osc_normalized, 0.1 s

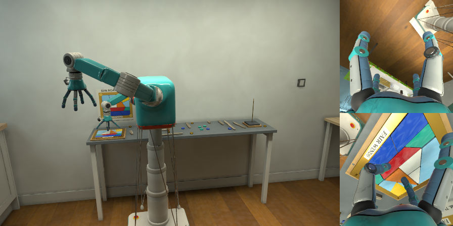R 380 -450 70, 0 -2 -100, -1 -100 2, 35, tips 0 -24 123, 96 0 108, 0 24 123, -96 0 109. L 389 429 485, 0 0 -100, 0 -100 0, 126, tips 0 73 123, 73 0 123, 0 -73 123, -73 0 123. Base. Camera 107 1602 738, -13 -96 -26, -99 14 -2

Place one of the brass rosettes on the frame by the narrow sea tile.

[-0.001, -0.002, 0.016, 0.000, 0.000, 0.000, 0.44, 0.000, 0.000, 0.000, 0.000, 0.000, 0.000, 0.000, 0.000, 0.000, 0.000, 0.000, 0.000, 0.000, 0.000, 0.000, 0.000, 0.000, 0.000, -1.00, 0.000, 0.000, 0.000, 0.000, 0.000, 0.000, 0.000, 0.000, 0.000, 0.000, 0.000, 0.000, 0.000, 0.000, 0.000]
